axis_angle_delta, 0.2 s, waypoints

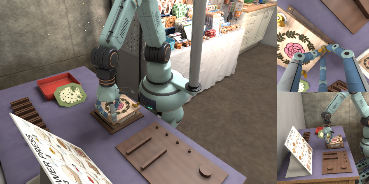R 388 143 69, 0 1 -100, 99 16 0, 25, tips 0 -16 146, 28 4 149, -15 9 146. Base. Camera 690 650 560, -56 -62 -54, -75 66 1

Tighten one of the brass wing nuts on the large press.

position: 0.0 0.1 0.0; rotation: -0.80 -0.16 0.58 0.9; gripper: 1.0; thumb: 0.0 -0.1 0.1; index: -2.1 0.5 -0.5; middle: 0.2 -0.2 -0.1
base: 0.0 0.0 0.0
